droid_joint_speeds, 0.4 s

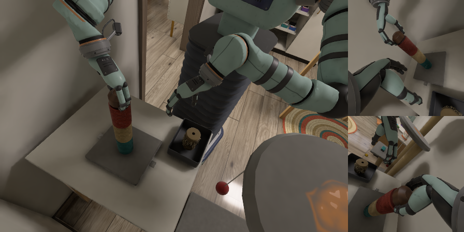R joints 67 29 -48 61 111 -80 -22, 575 -56 307, 0 -1 -100, 21 98 -1, 45, tips 12 10 105, 18 68 105, 3 67 105. L joints 45 38 -51 115 60 -93 75, 449 68 272, 0 0 -100, -91 40 0, 72, tips 13 4 104, 18 -81 105, 3 -81 105. Torso joints 341. Base. Camera 766 217 672, -54 -28 -79, -62 77 15

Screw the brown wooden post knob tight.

[-0.01, 0.26, -0.43, 0.91, -1.55, 0.27, 3.00, 0.64, -0.001, -0.004, 0.002, 0.001, -0.001, 0.000, -0.002, -0.004, -0.002, 0.00, 0.00, 0.00, 0.00, 0.00, 0.00, 0.00, 0.10, 0.000, 0.000, 0.000, 0.000, 0.000, 0.000, 0.000, 0.000, 0.000, 0.000, 0.000, 0.000, 0.000]
